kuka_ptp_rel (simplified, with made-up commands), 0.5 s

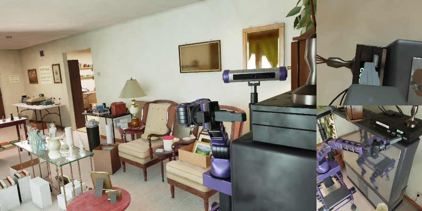R joints -20 37 4 48 92 53 1, 626 460 1444, 23 97 10, 3 10 -99, 0. Torso joints 113. Camera 1203 785 1593, -66 -73 -16, -73 68 -8

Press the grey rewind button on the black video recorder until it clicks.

PTP_REL {A1 -1.44, A2 3.62, A3 -0.54, A4 -6.13, A5 -1.82, A6 -0.92, A7 3.10}
GRIP(0.4)
